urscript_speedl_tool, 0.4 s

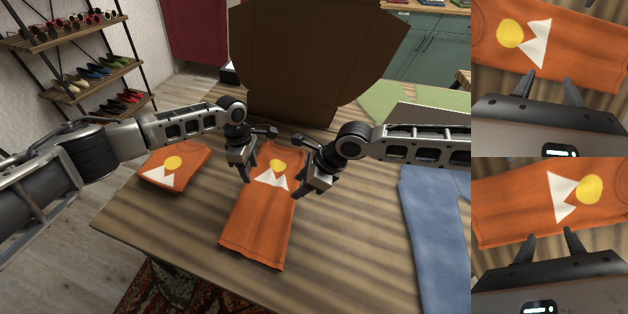R 177 464 300, -27 96 11, 36 0 93, 55. L 45 464 352, 27 96 -11, -36 0 -93, 55. Base. Head 0 49. Camera 1339, 0 75 66, 100 0 0

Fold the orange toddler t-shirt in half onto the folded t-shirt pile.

speedl(in_tool([0.004, 0.001, 0.079, 0.01, -0.09, 0.00]), a=5) # right
rq_move(128) # right
speedl(in_tool([0.004, -0.001, 0.080, 0.01, -0.07, 0.00]), a=5) # left
rq_move(127) # left
set_base([0.000, 0.000, 0.000])
set_head([0.00, 0.00])
